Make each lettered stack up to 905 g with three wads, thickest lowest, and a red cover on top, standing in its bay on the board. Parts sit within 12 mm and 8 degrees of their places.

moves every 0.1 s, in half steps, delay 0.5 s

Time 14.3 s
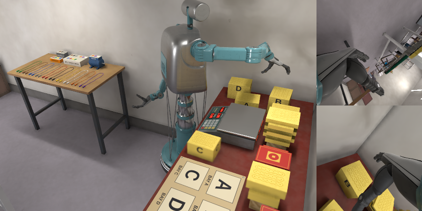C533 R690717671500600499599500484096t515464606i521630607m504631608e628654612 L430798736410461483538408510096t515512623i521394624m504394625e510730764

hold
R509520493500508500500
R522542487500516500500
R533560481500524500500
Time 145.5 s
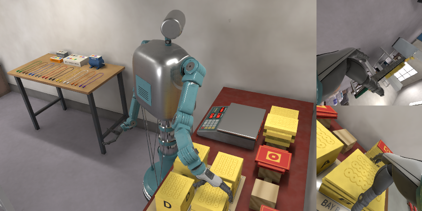C533 R542739440501600498588498452096t516465607i521629608m504629609e517700519 L385798620422461451532408523096t515512623i521394624m504394625e450730675

R503482504
R510468508500496500500
R526456525500490500500
R544454544500484500500e506520511
R563470560500476500500
R576488572502472500500
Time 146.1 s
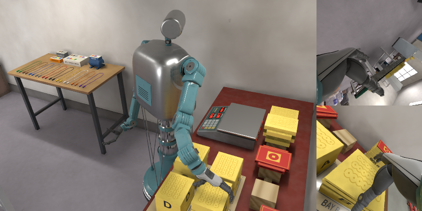C533 R543738440501600498588498452096t516464607i521630607m504630609e517700519 L385798620422461451532408523096t515512623i521394624m504394625e450730675

R579498578502470500500
R579500578502470500500
R579500578502470498500
R581502577502470498500e530526518
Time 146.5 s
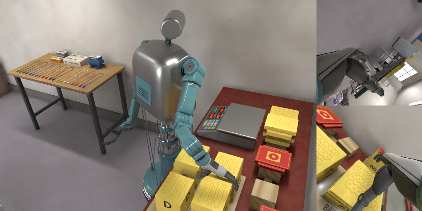C533 R551729448501600497593498463096t516464607i521630607m504630609e517704521 L385798620422461451532408523096t515512623i521394624m504394625e450731675

R581502577502468500500e529522514
R581500577502468500500e513510505
R579500578502470500500e511506502
R577500578502470500500
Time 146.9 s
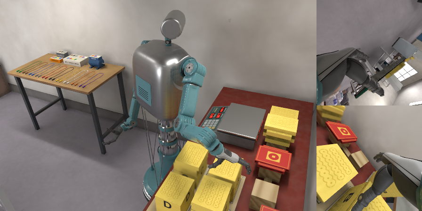C533 R566728463501600498598499481096t516464607i521630607m504630609e520709525 L385798620422461451532408523096t515512623i521394624m504394625e450731675

R579502578502470500500
R581502577502470500500
R581500577502470500500
R579500578502470500500
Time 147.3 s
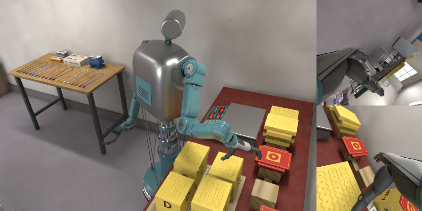C533 R586729482502600499600499507096t516464607i521630607m504630609e525714528 L385798620422461451532408523096t515512623i521394624m504394625e450731675

R579500578500470498500
R581500577500470498500e558500502
R581500577502470500500e564498501
R579500576502470500500
